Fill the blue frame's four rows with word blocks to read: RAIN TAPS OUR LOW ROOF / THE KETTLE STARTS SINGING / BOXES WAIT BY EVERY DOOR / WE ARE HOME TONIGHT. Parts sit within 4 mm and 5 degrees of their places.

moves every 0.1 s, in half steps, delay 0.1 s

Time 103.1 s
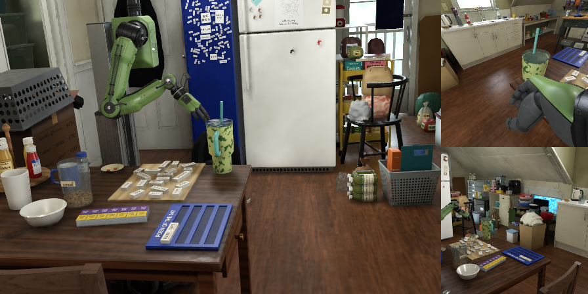C516 R471619775544582537543517411030t514524624i524569626m507569625r490540566e369602773

R465528464492502511500
R447540443486502517500t500499500i500501500
R436542430482502522500
R432540421479500522500
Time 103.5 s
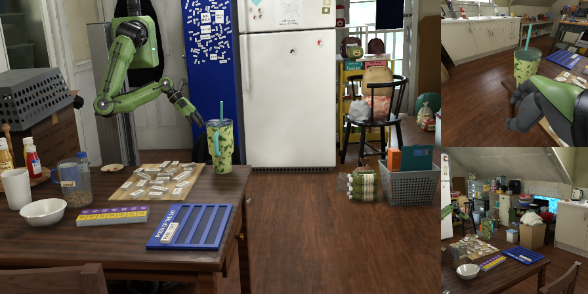C516 R463625767537588531541514410033t515523624i524571625m507570625r490540566e363597765

R432536418478498523500
R433530416478496523500
R435526415478494523500
R439522411475492523500
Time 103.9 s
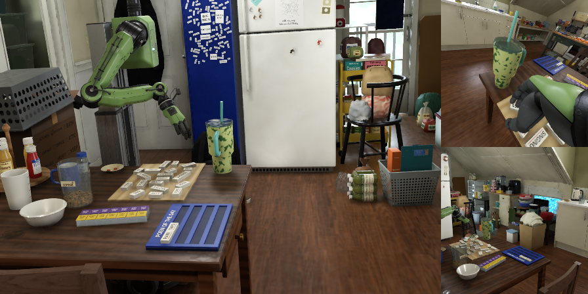C516 R448633749522596517541507409033t515523624i524570625m507570625r490540566e356581745

R443518406475488523500
R449518403478482523500
R457522403479478522500
R470534410486472520500
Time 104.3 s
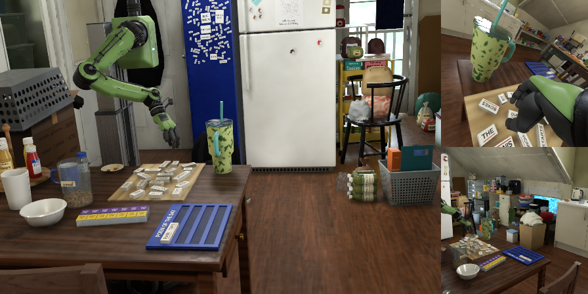C516 R436637729505600502550499413033t515523624i524570625m507570625r490540566e359558726

R480544423493470516500
R488550452502474507500
R495546482507482498500
R500528500
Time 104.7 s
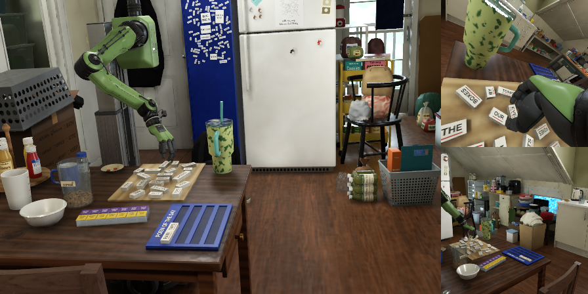C516 R432648716497600500566502425033t515523624i524570625m507570625r490540566e363550721

R503510503
hold
hold
hold
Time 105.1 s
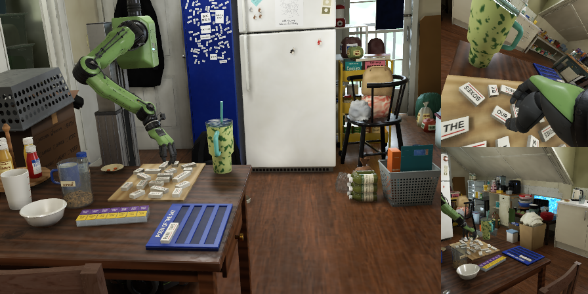C516 R433649716498600501567502426033t515523624i524570625m507570625r490540566e361552723

hold
R504518504499500499500
R511536508
R509540508500500497500
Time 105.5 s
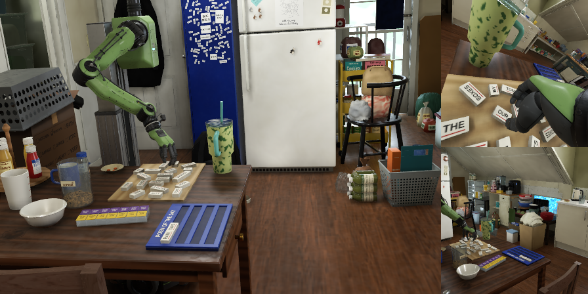C516 R433651716499600500567501426033t515523624i524570625m507570625r490540566e360555724

R504532504
R503526500
R503522500
R503514500
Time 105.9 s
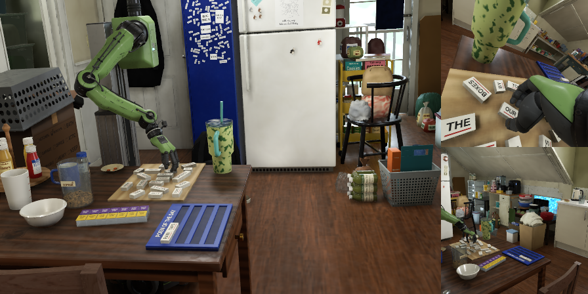C516 R434658717500600500567500426033t515523624i524570625m507570625r490540566e356567733

R501508501
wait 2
R500500500
hold
Rt500504500i500496500m500496500
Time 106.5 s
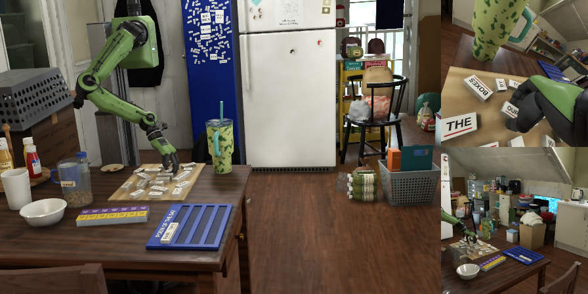C516 R434660717500600500567500426033t515523624i524570625m507570625r490540566e356569735

Rt500505500i500495500
Rt500505500i500495500m500496500
Rt500504500i500495500m500496500
Rt500499500i500499500m500496500
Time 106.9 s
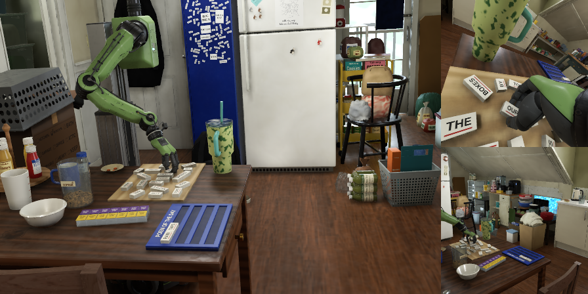C516 R434660717500600500567500426024t515527625i524565626m507566625r490540566e356569735

Rt500503499i500498499m500499499
Rt501509498i499496499m500498499r500500498
Rt501514496i499494498m499497498r500500497
Rm499495498
R500494500t501513497i499493498r500500497
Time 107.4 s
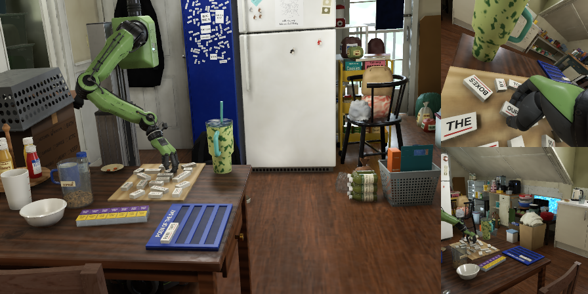C516 R434660717500600500567501426022t515528624i524565625m506566625r490541564e356569735

R500488500t501512497m500494498r500500497
R500478500
R500470500r500501497
R500458500
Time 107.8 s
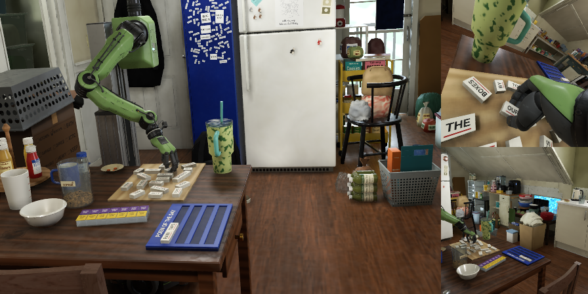C516 R434657717500600500567500426022t515529624i524565625m506565625r490541560e357565731

R499448504
R499438518499506504500r500501497
R496436538497510506500
R498450568501510501500
